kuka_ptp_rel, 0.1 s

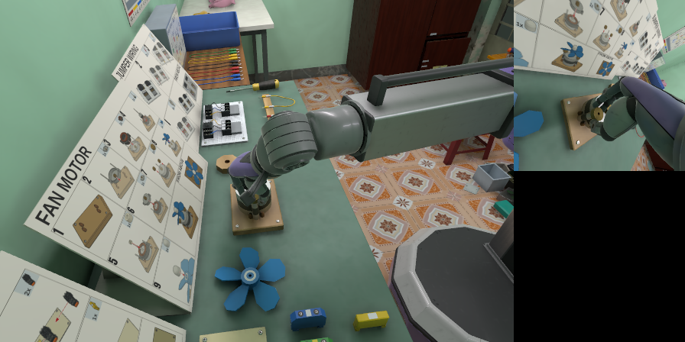R joints -14 94 249 -37 -85 60, 815 79 85, -13 -11 -99, 65 -76 0, 21, tips 12 28 122, 24 64 123, 6 64 122, -9 30 73, -16 31 62. Torso joints 532. Base. Camera 816 528 538, -2 -76 -65, -99 9 -7

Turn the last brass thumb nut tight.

PTP_REL {A1 1.14, A2 0.10, A3 -16.9, A4 4.43, A5 6.28, A6 -11.32}
GRIP(21.8)
SET_thumb({thumb_x 0.3, thumb_y -1.0, thumb_z 0.1})
